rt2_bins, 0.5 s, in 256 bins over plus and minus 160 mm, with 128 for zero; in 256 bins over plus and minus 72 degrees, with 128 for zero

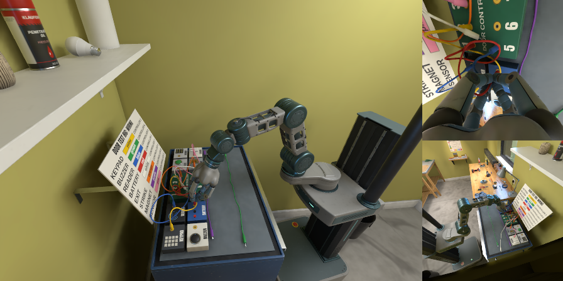R 718 33 1051, 44 10 -89, -55 82 -18, 0, tips 0 -10 159, 11 0 159, 0 9 158, -12 0 160. Base. Camera 771 561 1676, -19 -81 -55, -97 23 -1

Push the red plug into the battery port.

0 129 128 122 128 128 128 255 128 130 126 125 128 126 128 125 126 131 128 126 128 128 128
